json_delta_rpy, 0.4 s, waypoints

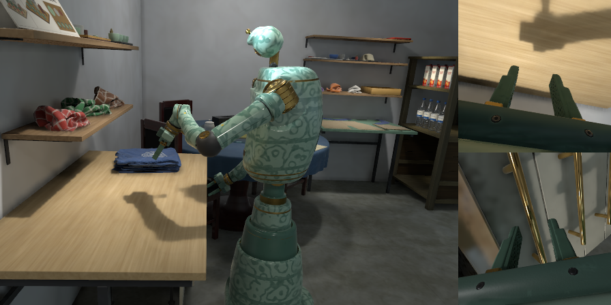R 308 -399 648, 83 -1 -56, -56 1 -83, 38. L 527 71 989, 50 0 -86, -1 100 -1, 44. Base. Camera 289 1505 1397, -5 -96 -26, -100 4 5

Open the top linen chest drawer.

{"right": {"position": {"x": 20.9, "y": -0.1, "z": -19.4}, "rotation": {"roll": 0.0, "pitch": 0.1, "yaw": 0.0}, "grip": 0.32}, "left": {"position": {"x": 0.2, "y": 0.1, "z": -0.1}}, "base": {"forward": 0.0, "left": 0.1, "turn_left": 0.0}}
